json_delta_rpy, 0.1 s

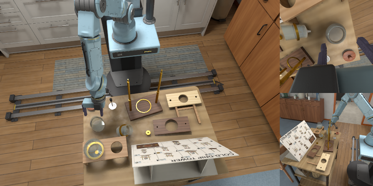R 586 -185 848, 42 -7 -91, -17 -98 0, 72. Base. Camera 1001 -48 1742, -49 8 -87, 15 99 0

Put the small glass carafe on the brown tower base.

{"arm": {"position": {"x": 4.7, "y": -1.8, "z": -10.9}, "rotation": {"roll": -0.1, "pitch": 0.2, "yaw": 0.0}}}
